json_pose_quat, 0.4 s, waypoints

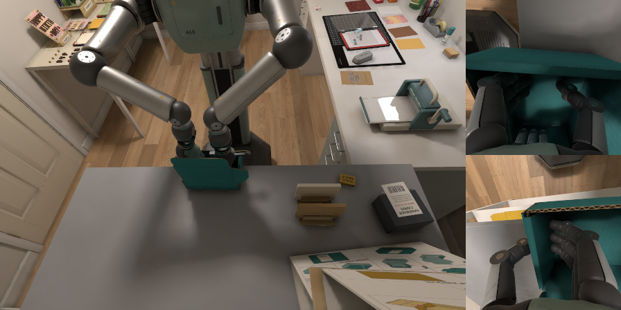R 479 -95 855, 1 -14 -99, 4 99 -14, 20, tips 0 -19 144, 23 19 146, 0 19 147, -23 19 146. L 498 60 839, 0 0 -100, 100 -3 0, 44, tips 0 30 144, 23 -30 146, 0 -31 146, -23 -31 146. Base. Camera 981 194 1666, -56 -12 -82, -5 99 -11
{"right": {"position": [0.479, -0.095, 0.855], "rotation": [0.005, 0.022, 0.997, -0.070], "gripper": 0.020, "thumb": [0.000, -0.019, 0.144], "index": [0.023, 0.019, 0.146], "middle": [0.000, 0.019, 0.147], "ring": [-0.023, 0.019, 0.146]}, "left": {"position": [0.498, 0.060, 0.839], "rotation": [0.000, -0.719, -0.695, 0.002], "gripper": 0.044, "thumb": [0.000, 0.030, 0.144], "index": [0.023, -0.030, 0.146], "middle": [0.000, -0.031, 0.146], "ring": [-0.023, -0.031, 0.146]}, "base": [0.000, 0.000, 0.000]}

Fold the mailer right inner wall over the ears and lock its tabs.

{"right": {"position": [0.480, -0.098, 0.853], "rotation": [0.003, 0.022, 0.997, -0.070], "gripper": 0.000, "thumb": [0.000, 0.002, 0.134], "index": [0.023, 0.005, 0.141], "middle": [0.000, 0.003, 0.142], "ring": [-0.023, 0.005, 0.141]}, "left": {"position": [0.497, 0.061, 0.825], "rotation": [-0.003, -0.718, -0.696, 0.001], "gripper": 0.029, "thumb": [0.000, 0.028, 0.144], "index": [0.023, -0.028, 0.146], "middle": [0.000, -0.029, 0.147], "ring": [-0.023, -0.029, 0.146]}}
